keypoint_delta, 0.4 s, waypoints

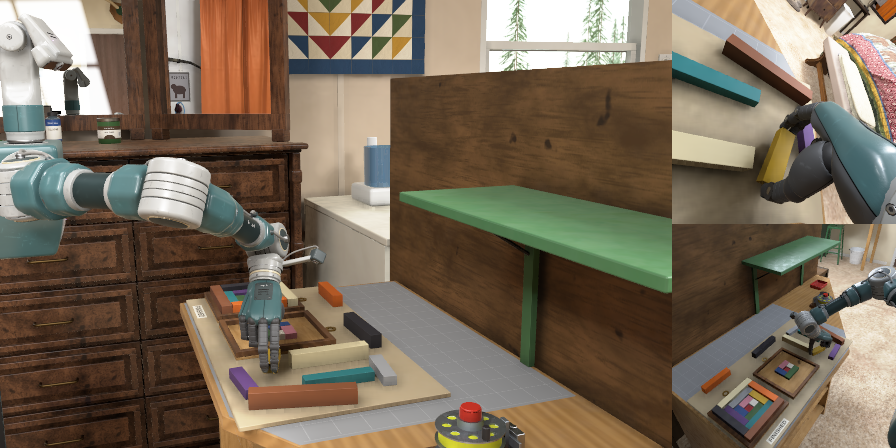R -125 476 1202, 0 100 0, -1 0 -100, 72, tips 15 3 125, 23 90 125, 7 90 125, -10 41 61, -21 40 55. Base. Camera 517, 0 19 98, 100 1 0

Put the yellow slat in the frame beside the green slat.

R501468514484500485516501517t500513500i500493501m500495500r500500496l500500497
